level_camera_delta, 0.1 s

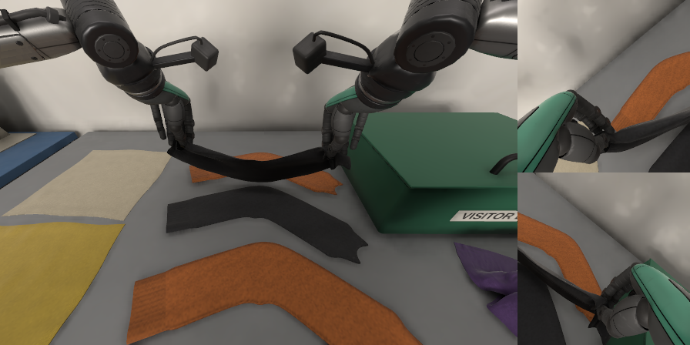R 134 195 313, -1 100 -1, -1 1 100, 0, tips 14 46 121, 17 60 125, 4 56 125, -13 52 122, -28 54 109. L -154 199 362, -1 100 0, 1 0 -100, 0, tips 12 -47 121, 22 -53 125, 3 -57 126, -13 -48 122, -27 -50 109. Base. Head 0 17. Camera 323, 0 61 79, 100 0 0

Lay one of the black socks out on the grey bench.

R500506506t505525486i502478491m501491496r500501500l500500500 L500505506t508473485i497520490m501512494r500499500l500500500 B500500500
